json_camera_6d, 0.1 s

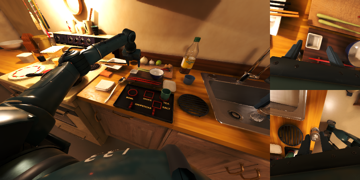R 410 64 280, 0 74 68, 8 68 -73, 28. L -10 -187 665, 12 48 87, 95 21 -24, 71. Base. Head 20 42. Camera 422, 0 -74 -67
{"right": {"position": [0.410, 0.064, 0.280], "rotation": [0.997, -0.056, 0.061, 0.082, 0.676, -0.733], "gripper": 0.028}, "left": {"position": [-0.010, -0.187, 0.665], "rotation": [0.302, -0.852, 0.429, 0.946, 0.213, -0.243], "gripper": 0.071}, "base": [0.000, 0.000, 0.000], "head": [0.350, 0.735]}

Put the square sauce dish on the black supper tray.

{"right": {"position": [0.410, 0.063, 0.280], "rotation": [0.997, -0.055, 0.061, 0.082, 0.675, -0.733], "gripper": 0.019}, "left": {"position": [-0.008, -0.167, 0.691], "rotation": [0.309, -0.845, 0.436, 0.944, 0.217, -0.250], "gripper": 0.071}, "base": [0.000, 0.000, 0.000], "head": [0.350, 0.734]}
